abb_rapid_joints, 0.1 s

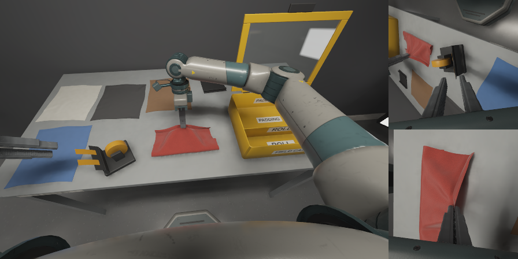R joints 75 15 -83 91 -91 97 -13, 543 4 917, -23 0 -97, 97 -2 -23, 2. L joints 111 106 -110 127 -68 65 -136, 394 428 1032, 29 -55 -79, -37 70 -62, 29. Torso joints 744. Base. Head -6 54. Camera 127 -4 1459, 58 -6 -81, -10 -100 0
T_ROB_R: MoveAbsJ [75.4,14.6,-82.6,90.9,-91.4,96.7,-12.6], vmax, fine, tool0;
T_ROB_R: g_MoveTo 1.8;
T_ROB_L: MoveAbsJ [110.8,105.9,-109.5,126.5,-67.9,65.4,-135.8], vmax, fine, tool0;
T_ROB_L: g_MoveTo 28.9;
Set_torso [744.3];
Set_base [0.0,0.0,0.0];
Set_head [-5.7,54.4];

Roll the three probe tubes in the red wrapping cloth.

T_ROB_R: MoveAbsJ [76.1,13.5,-81.9,85.9,-89.4,97.9,-16.3], vmax, fine, tool0;
T_ROB_R: g_MoveTo 3.8;
Set_base [-0.1,0.2,0.0];
